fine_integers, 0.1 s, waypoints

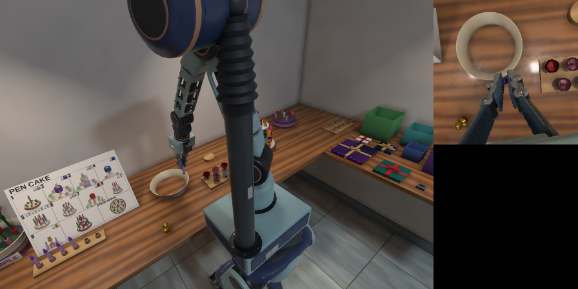R 428 80 182, 32 4 -95, 13 -99 0, 10. Base. Camera -355 355 773, 72 -44 -53, -57 -81 -11
42771,8026,18240,-30708,-2009,-5135,964,0,0,0

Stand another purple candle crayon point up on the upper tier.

42507,-3204,19645,-31137,702,-5151,0,15,16,1
